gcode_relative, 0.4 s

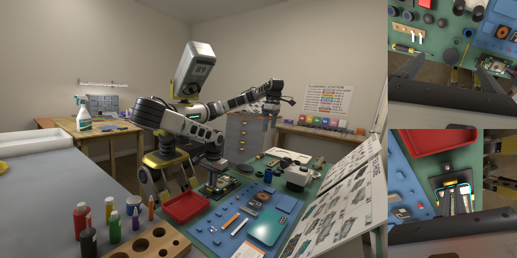R 333 -115 41, 0 9 -100, -100 4 0, 8. L 419 228 258, 0 0 -100, 0 -100 0, 110. Base. Camera 707 -707 430, -63 75 -22, 76 65 6

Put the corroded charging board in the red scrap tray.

T1 G91 G1 X-0.4 Y-8.0 Z4.0 A0.0 B0.0 C0.0 S6.7
